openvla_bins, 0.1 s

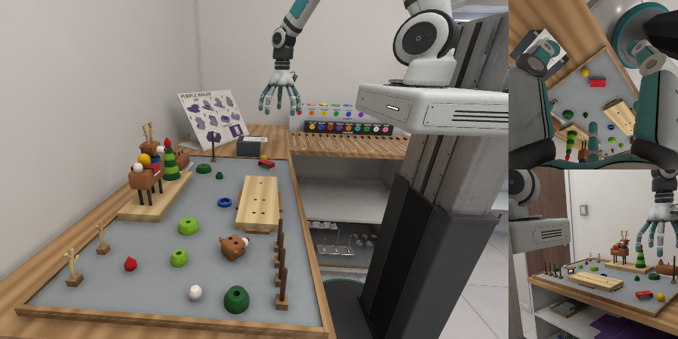R 104 -249 966, -2 92 39, -7 38 -92, 146, tips 0 -81 147, 77 -25 147, 48 65 147, -48 65 147, -77 -25 147. Base. Camera 1249, 3 -92 -39

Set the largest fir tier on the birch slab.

117 133 124 128 133 130 209 128 129 128 125 129 128 126 126 128 130 126 128 131 129 128 128 128 128
